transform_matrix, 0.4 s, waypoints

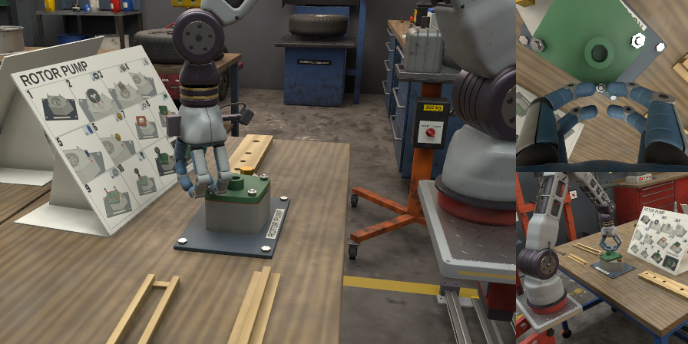R 784 160 77, 1 1 -100, -61 80 0, 14, tips 19 -15 130, 18 15 130, -18 14 130, -18 -15 130. Base. Camera 554 924 405, 16 -92 -34, -98 -18 1
matrix: -0.795 -0.606 0.008 0.784 -0.606 0.795 0.006 0.160 -0.010 0.000 -1.000 0.077; gripper: 0.014; thumb: 0.019 -0.015 0.130; index: 0.018 0.015 0.130; middle: -0.018 0.014 0.130; ring: -0.018 -0.015 0.130
base: 0.000 0.000 0.000

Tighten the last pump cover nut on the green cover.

matrix: -0.139 -0.990 0.008 0.772 -0.990 0.139 0.004 0.167 -0.005 -0.007 -1.000 0.078; thumb: 0.019 -0.016 0.130; ring: -0.018 -0.014 0.130
